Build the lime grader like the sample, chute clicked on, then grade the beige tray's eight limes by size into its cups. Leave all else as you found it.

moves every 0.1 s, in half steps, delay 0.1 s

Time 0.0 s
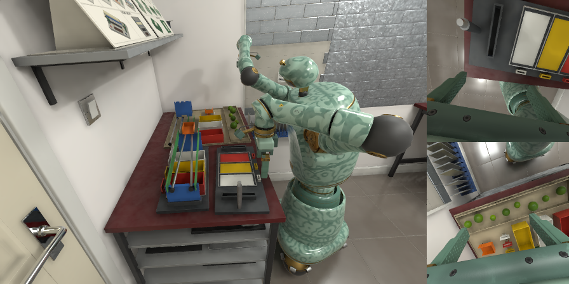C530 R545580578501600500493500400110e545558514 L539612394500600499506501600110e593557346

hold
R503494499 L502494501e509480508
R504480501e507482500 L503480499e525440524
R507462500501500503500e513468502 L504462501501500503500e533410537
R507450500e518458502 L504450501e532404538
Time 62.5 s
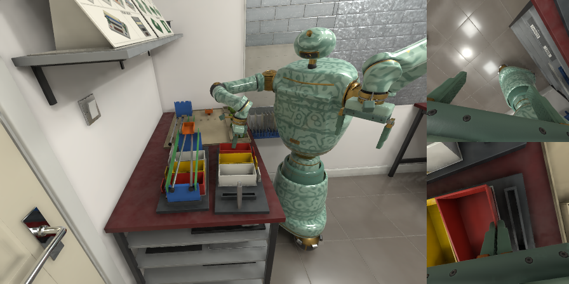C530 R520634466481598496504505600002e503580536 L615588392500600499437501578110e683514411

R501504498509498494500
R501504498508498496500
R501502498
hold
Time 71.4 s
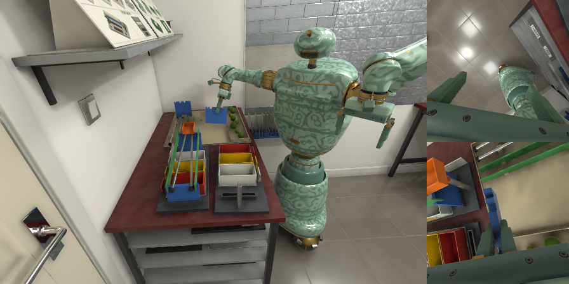C530 R506606506464591479501523597011e513563588 L615588392500600499437501578110e683514411

R572516387492500502500
R569522394493500500500
R561532406493500500500
R543544437
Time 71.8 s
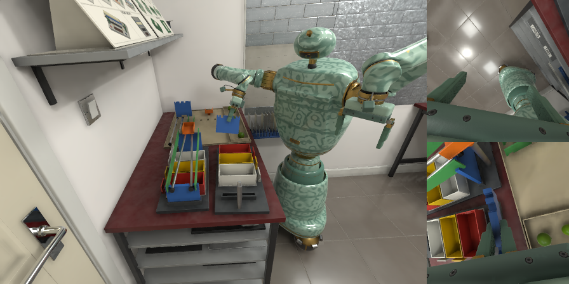C530 R518610485462589475502527596011e504560559 L615588392500600499437501578110e683514411

R522550471
R510536492497500498500
R504514501498500499500
hold
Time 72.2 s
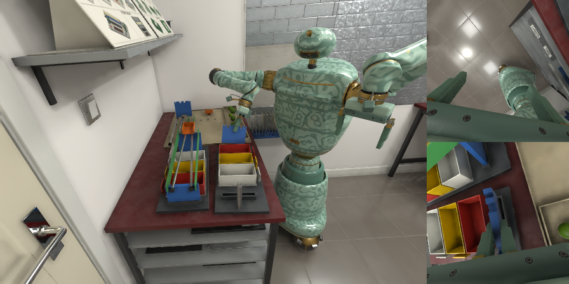C530 R522618479462589473502529596011e503564553 L615588392500600499437501578110e683514411

R503500499
hold
R502506501
R502512501
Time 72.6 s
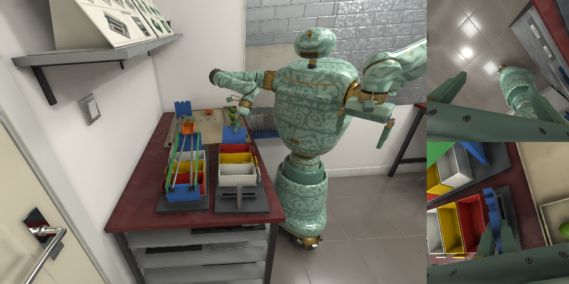C530 R522619478462589473502529596011e502564553 L615588392500600499437501578110e683514411

R502512501
R502510501
R501508503
R501506503503500499500
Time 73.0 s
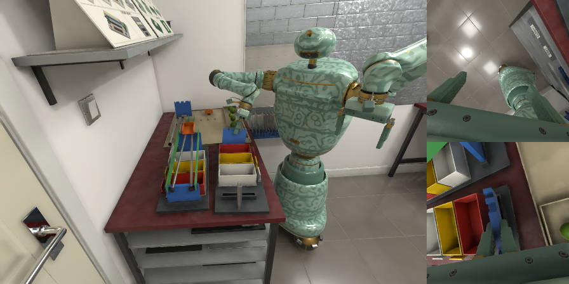C530 R523621479462589473501529596011e502566553 L615588392500600499437501578110e683514411

R502504497513502499500
R503506488526502501500e503474435
R506508485532502500500e506470427
R506506485527502499500
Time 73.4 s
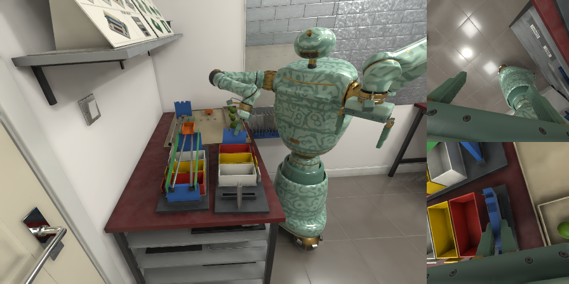C530 R523622477463592486502516599011e503562542 L615588392500600499437501578110e683514411

R505508489519500493500
R502510494511500488500
R502508497505500489500
hold
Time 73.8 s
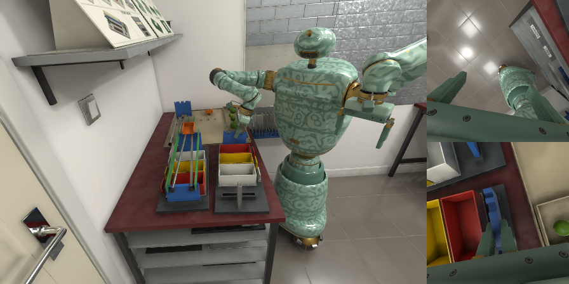C530 R522625475466594499503503600011e504561537 L615588392501600499437501578110e683514411

hold
hold
R501506498503500492500
R497514498505500486500
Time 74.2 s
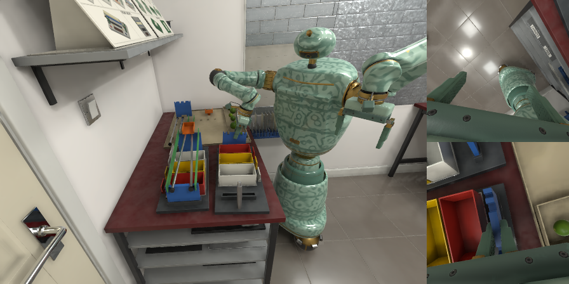C530 R522625474468595500503501600011e504562537 L615588392500600499437501578110e683514411

R496514499502500487500
R497510501500500493515
R500504500499500497500
hold
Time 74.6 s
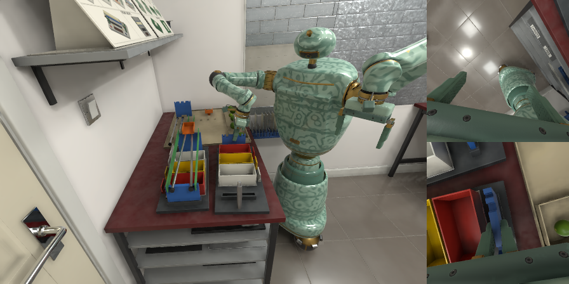C530 R521628474474597501503500600026e503564538 L615588392500600499437501578110e683514411

hold
R501494503
R501472503
R499448504
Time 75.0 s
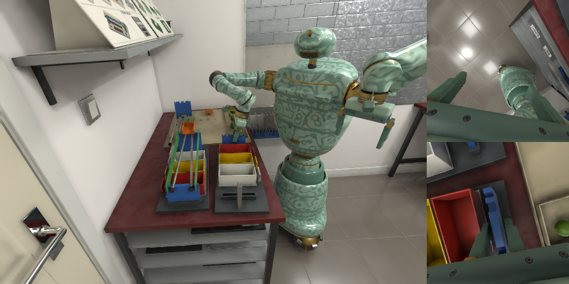C530 R521627475475597501503500600026e503563539 L615588392500600499437501578110e683514411

R488432521
R473430544501500503500
R455452574499500504500
R442478596499498504500
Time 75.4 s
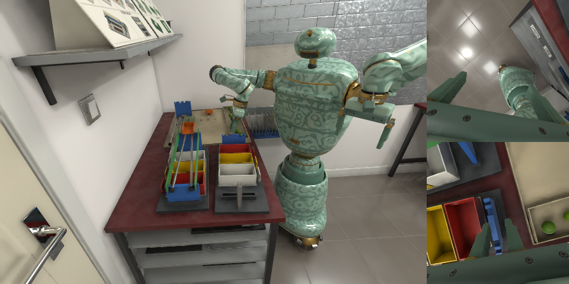C530 R515612484473596500503501600026e504556551 L615588392500600500437501578110e683514411

R436490606501498506500
R434494605503500507500
R434494605501500506500
R434494605500498507500
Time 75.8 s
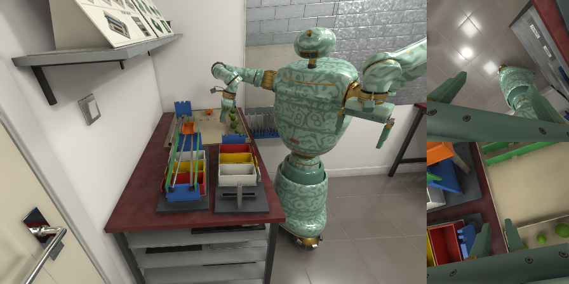C530 R501610507469595500502501600026e509559579 L615588392500600500437500578110e683514411

R434494608502498508500
R434494608503498507500
R433494607503498507500
R433494607500500507500
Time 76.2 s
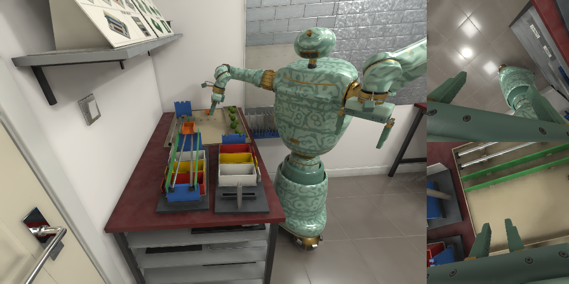C530 R488609527465594499500501600026e522568600 L615588392500600500437501578110e683514411

R432494608500500507500
R432494608503498507500e555540544
R433492607503498507500e543536534
R431494606502500508500e536530525
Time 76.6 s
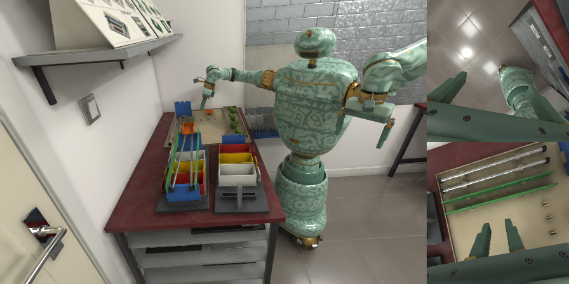C530 R473608551461592498498501600026e533577611 L615588392500600499437501578110e683514411

R432494608502500508500e533520522
R432492608502500508500e523516513
R433492607502500508500
R433494607502498508500
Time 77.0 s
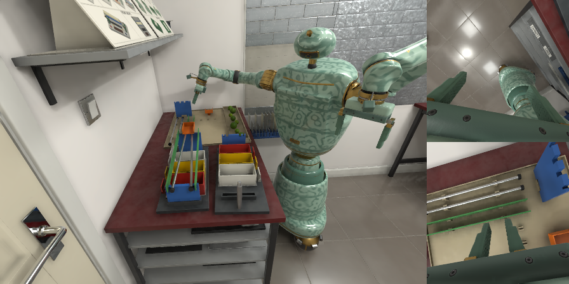C530 R457606577456590498498501600026e539581615 L615588392500600499437501578110e683514411

R432494608503498507500
R433494607503500507500e488494492
R440504597502500508500e487500491
R451518580
